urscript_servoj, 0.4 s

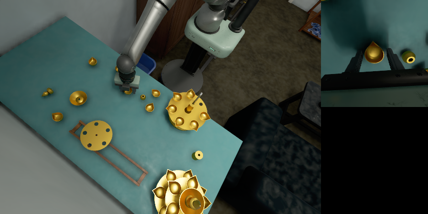R joints 17 56 14 75 -15 50 -29, 663 -100 26, 0 0 -100, -49 87 0, 55. Torso joints 482. Camera 968 186 808, -39 -12 -91, -58 80 15
servoj([0.3017, 0.9828, 0.2435, 1.3155, -0.2675, 0.8762, -0.5073])
rq_move(127)
set_torso([0.482])

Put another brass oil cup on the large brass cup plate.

servoj([0.3028, 0.9840, 0.2449, 1.3156, -0.2701, 0.8743, -0.5144])
rq_move(220)
